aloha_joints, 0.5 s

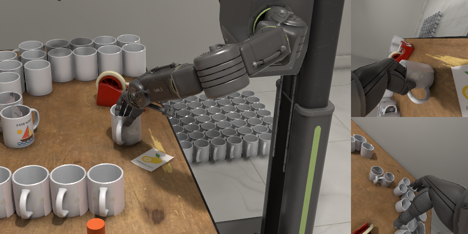R joints 137 47 -118 106 -89 69 -123, 535 -193 1152, 0 0 -100, 100 0 0, 81, tips 13 -10 103, 18 89 104, 3 90 105, -11 90 102, -24 88 86. L joints 100 48 -126 120 98 -16 -55, 434 69 878, 38 -17 -91, 25 97 -8, 0, tips 14 -33 103, 17 -44 105, 4 -43 105, -10 -45 102, -24 -42 92. Torso joints 693. Camera 629 1444 1654, -20 -85 -48, -98 22 2
[1.749, 0.845, -2.191, 2.093, 1.716, -0.283, -0.953, 0.00, 0.014, -0.033, 0.103, 0.017, -0.044, 0.105, 0.004, -0.043, 0.105, -0.010, -0.045, 0.102, -0.024, -0.042, 0.092, 2.399, 0.822, -2.061, 1.854, -1.548, 1.196, -2.144, 1.00, 0.013, -0.010, 0.103, 0.018, 0.089, 0.104, 0.003, 0.090, 0.105, -0.011, 0.090, 0.102, -0.024, 0.088, 0.086, 0.693]

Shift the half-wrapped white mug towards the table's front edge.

[1.824, 0.904, -2.195, 2.191, 1.670, -0.316, -0.868, 0.00, 0.015, -0.058, 0.089, 0.016, -0.028, 0.097, 0.004, -0.035, 0.100, -0.010, -0.043, 0.101, -0.023, -0.041, 0.091, 2.400, 0.823, -2.061, 1.856, -1.548, 1.196, -2.143, 1.00, 0.013, -0.010, 0.103, 0.018, 0.089, 0.104, 0.003, 0.090, 0.105, -0.011, 0.090, 0.102, -0.024, 0.088, 0.086, 0.693]
